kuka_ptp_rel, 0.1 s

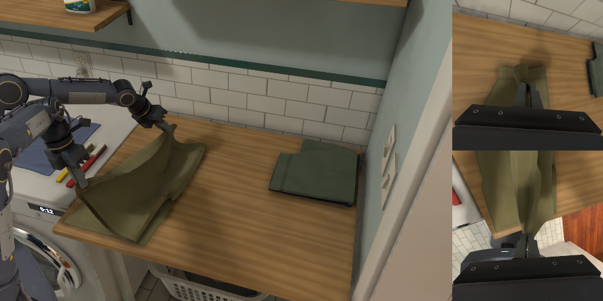R joints -57 34 -10 90 -19 79 34, 363 39 184, 8 -21 -98, 34 -91 22, 3. L joints -6 48 1 62 -26 39 42, 726 165 120, 55 -9 -83, 34 -89 32, 8. Torso joints 479. Base. Camera 157 -798 927, 51 58 -64, 75 -67 -1

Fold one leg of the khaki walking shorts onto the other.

R: PTP_REL {A1 -0.49, A2 0.94, A3 0.22, A4 0.60, A5 -0.33, A6 -1.14, A7 0.44}
R: GRIP(5.8)
L: PTP_REL {A1 1.12, A2 -0.24, A3 0.49, A4 1.12, A5 0.80, A6 -1.49, A7 0.02}
L: GRIP(7.3)
